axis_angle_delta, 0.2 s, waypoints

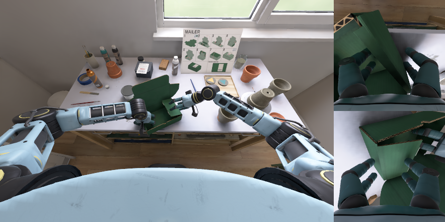R 478 -48 838, 13 66 -74, -38 72 58, 61, tips 19 -38 131, 19 39 131, -19 37 131, -19 -37 131. L 407 134 772, 19 3 -98, -2 100 3, 65, tips 18 40 131, 19 -41 131, -19 -41 131, -19 41 131. Base. Head 1 60. Camera 117 2 1395, 51 1 -86, 1 -100 0

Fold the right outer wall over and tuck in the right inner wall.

right position: -0.2 0.4 -0.5; rotation: -0.89 -0.45 0.00 6.7; gripper: 6.1; thumb: 0.0 -0.3 0.0; index: 0.0 -0.1 -0.1; middle: 0.0 0.3 0.0; ring: 0.0 -0.3 0.0
left position: -0.1 -0.1 -1.2; rotation: 0.93 -0.09 -0.36 2.2; gripper: 5.0; thumb: 0.0 0.0 0.0; index: 0.0 0.9 0.2; middle: 0.0 0.0 0.0; ring: 0.0 -2.7 -0.5
base: 0.0 0.0 0.0
